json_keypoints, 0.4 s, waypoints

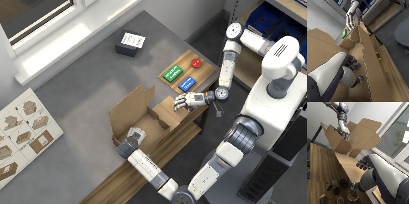R 405 68 812, 44 37 -82, 63 52 57, 57, tips 14 11 125, 21 83 125, 4 83 125, -12 84 122, -27 86 109. L 484 341 818, 21 -3 -98, -8 100 -5, 28, tips 13 -27 124, 21 -70 125, 4 -70 125, -12 -70 121, -27 -72 109. Base. Camera 8 929 2538, 27 -41 -87, -82 -57 1
{"right": {"points": [352.0, 23.7, 910.7, 380.3, 47.8, 790.3, 429.0, 88.1, 834.5], "thumb": [14.4, 10.8, 124.8], "index": [21.2, 82.8, 125.2], "middle": [3.8, 83.0, 125.4], "ring": [-12.4, 83.6, 121.6], "little": [-27.2, 86.0, 109.1]}, "left": {"points": [458.3, 344.8, 935.4, 481.9, 364.9, 817.0, 485.9, 317.2, 819.4], "thumb": [12.7, -27.1, 123.8], "index": [21.3, -70.5, 125.4], "middle": [4.2, -69.6, 125.4], "ring": [-12.2, -69.8, 121.4], "little": [-27.5, -72.3, 109.1]}, "base": [0.0, 0.0, 0.000]}

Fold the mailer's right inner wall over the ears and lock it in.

{"right": {"points": [358.5, 43.5, 965.8, 386.1, 68.0, 845.0, 434.7, 109.9, 890.1], "thumb": [15.9, 7.8, 124.6], "index": [21.2, 81.8, 125.2], "middle": [3.8, 82.0, 125.5], "ring": [-12.4, 82.6, 121.6], "little": [-27.2, 84.0, 109.1]}, "left": {"points": [462.2, 349.8, 922.0, 484.2, 381.1, 802.7, 490.1, 309.7, 806.6], "thumb": [9.4, -3.4, 124.8], "index": [21.3, -69.5, 125.4], "middle": [4.3, -69.7, 124.9], "little": [-27.6, -72.2, 109.1]}, "base": [0.1, 0.0, 0.000]}
